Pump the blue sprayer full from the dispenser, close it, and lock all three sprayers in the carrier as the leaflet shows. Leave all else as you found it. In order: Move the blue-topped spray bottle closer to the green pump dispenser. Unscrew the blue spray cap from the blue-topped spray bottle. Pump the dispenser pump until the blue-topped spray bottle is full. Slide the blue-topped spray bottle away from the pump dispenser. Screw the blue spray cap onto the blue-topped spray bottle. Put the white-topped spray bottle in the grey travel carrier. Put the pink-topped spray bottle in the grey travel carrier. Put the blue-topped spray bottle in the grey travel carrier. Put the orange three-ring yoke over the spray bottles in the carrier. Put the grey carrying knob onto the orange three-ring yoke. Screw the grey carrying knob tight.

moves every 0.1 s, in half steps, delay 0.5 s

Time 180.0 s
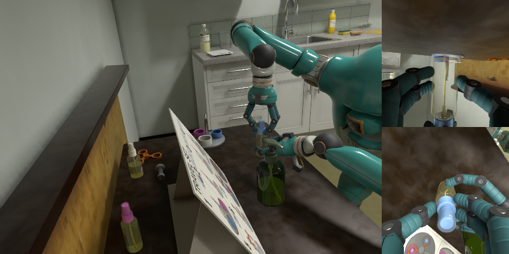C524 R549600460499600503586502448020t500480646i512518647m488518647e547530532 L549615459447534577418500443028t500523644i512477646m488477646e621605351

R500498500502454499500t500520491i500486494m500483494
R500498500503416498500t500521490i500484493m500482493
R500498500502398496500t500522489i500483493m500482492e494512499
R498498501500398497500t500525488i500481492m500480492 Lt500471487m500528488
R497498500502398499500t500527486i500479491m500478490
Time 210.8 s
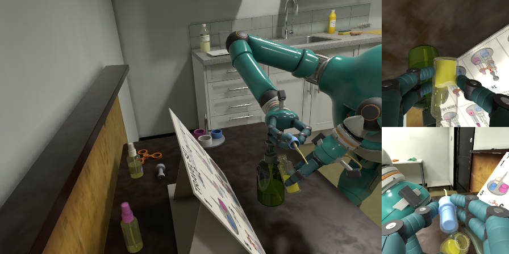C524 R554584403496510401400500504014t500485644i512514645m488517646e541539522 L553607398437575521444475421028t500523644i512478646m488478646e639575330

R501476502m500476489
R500476500t500527485
R500498500i500478489
R500520500t500524487i500480490m500478490
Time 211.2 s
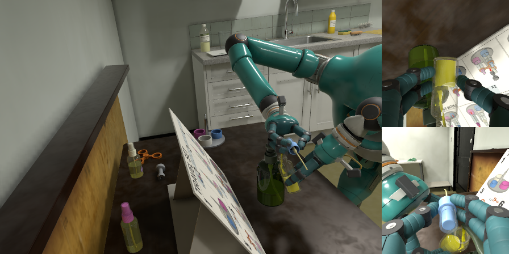C524 R554587403496509401400498504014t500485644i512514645m488517646e540541521 L553607398437575520445475421028t500523644i512478646m488478646e639575330

R500536500t500519491i500484493m500483493
R500538500t500521490i500482492m500481492
R500516500t500524487i500480490m500478490
R501492502t500527485i500477489m500475489
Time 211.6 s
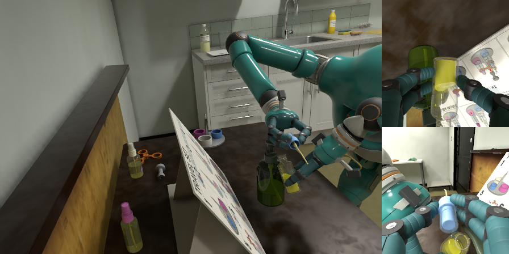C524 R554584403496510401400500503014t500485644i512514645m488517646e541539523 L553607398437575520445475421028t500523644i512478646m488478646e639575330

R501476502
R500474500
R500482500m500476489
Rt500525487i500479490m500478490
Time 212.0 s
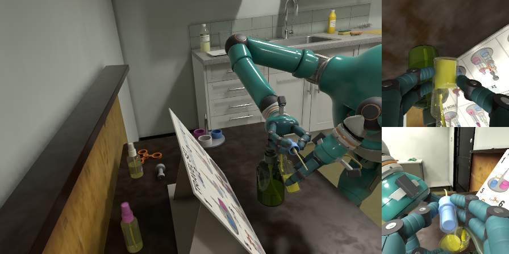C524 R554587403496509401400498504014t500485644i512514645m488517646e540541521 L553607398437575520445475421028t500523644i512478646m488478646e639575330

Rt500519491i500483493m500482493
Rt500518492i500484493m500483493
hold
hold
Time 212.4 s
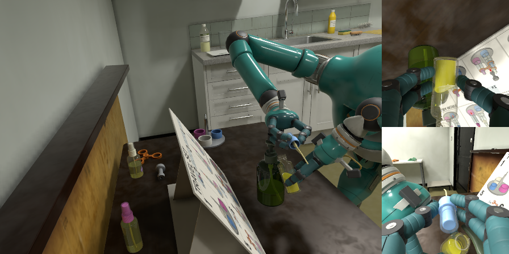C524 R554583403496510401400500504013t500485644i512514645m488517646e541538523 L553607398437575520444475421028t500523644i512478646m488478646e639575330

R500516500
R500532500 L497500500
R500538500e488526491
R498538501t500522489i500482492m500481492e490524493
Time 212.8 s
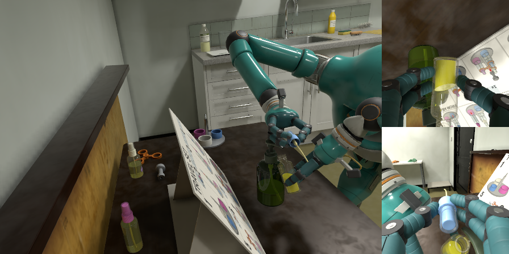C524 R554582403497510401400500503014t500484644i512514645m488517646e541538523 L553607398437575520445475421028t500523644i512478646m488478646e639575330

R498516501t500524487i500480491m500479491
R498492501t500527485i500478489m500477489
R498478501
R500478500m500476489
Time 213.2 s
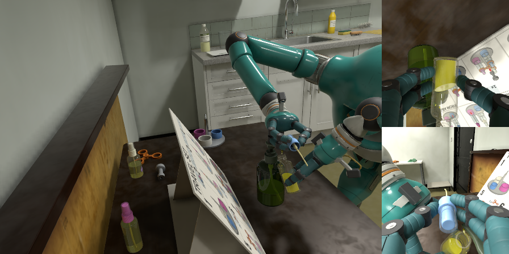C524 R554586403496509400400499504014t500484644i512514645m488517646e540541521 L552607398437575520445475421028t500523644i512478646m488478646e638575331

R501500502
R500522500t500525487i500479490m500478490
R500534500t500519491i500483493m500482493
R500538500t500521490i500482492m500480492
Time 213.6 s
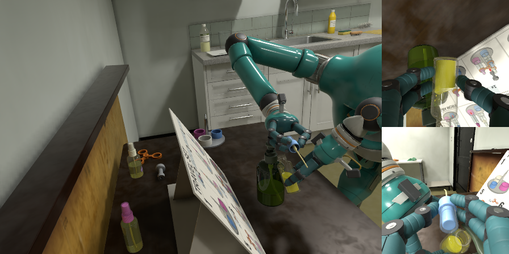C524 R554585403496510401400499504014t500485644i512514645m488517646e540540522 L552607398437575520445475421028t500523644i512478646m488478646e639575331

R500518500t500524487i500479490m500478490
R501492502t500527485i500477489m500476489
R501476502
R500476500
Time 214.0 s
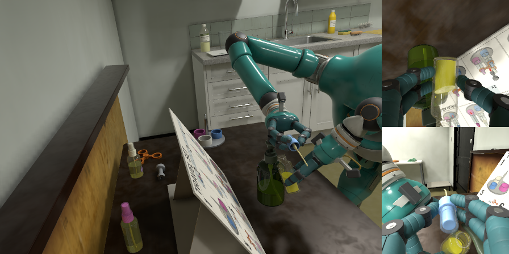C524 R554586403496509400400499504014t500485644i512514645m488517646e540541521 L552607398437575520445475421028t500523644i512478646m488478646e638575331

R500498500
R500520500t500525487i500479490m500478490e492518496
R500534500t500519491i500483493m500482493
R500538500t500521490i500482492m500480492
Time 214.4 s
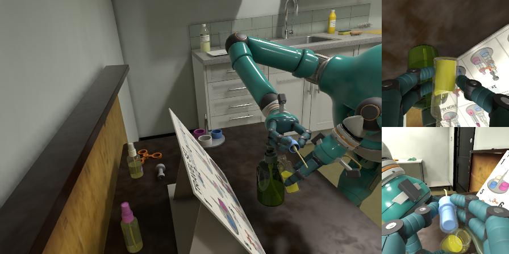C524 R554585403496510401400499504014t500485644i512514645m488517646e541539522 L552607398437575520445475421028t500523644i512478646m488478646e639575331

R498518501t500524487i500479490m500478490
R498492501t500527485i500477489m500476489
R500478500
R500476500
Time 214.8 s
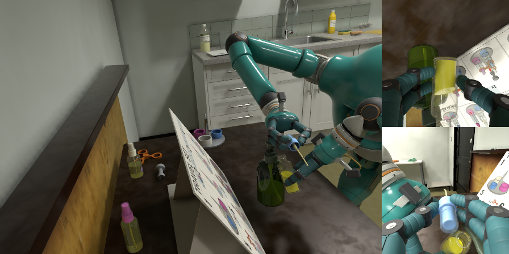C524 R554586403496509400400499504014t500485644i512514645m488517646e540541522 L552607398437575520445475421028t500523644i512478646m488478646e639575331

R501498502
R500520500t500525487i500479490m500478490
R500536500t500519491i500483492m500482493
R500538500t500521490i500482492m500480492
